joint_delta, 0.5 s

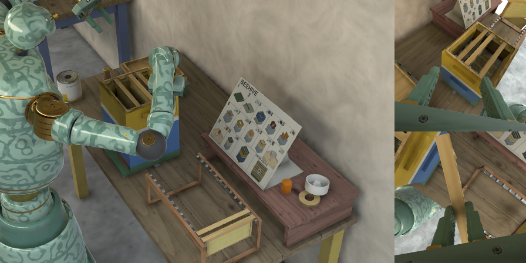R joints 89 51 -55 111 143 -137 61, 480 -241 396, 11 12 -99, 76 -65 0, 17. L joints 86 78 -54 118 135 -74 0, 476 250 458, 38 -66 -65, -87 -50 0, 62. Torso joints 271. Base. Camera -294 -1726 1664, 39 66 -64, 86 -51 0

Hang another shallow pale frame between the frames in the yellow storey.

R526303463446488495455484 L499500500499500501498500 B500500500
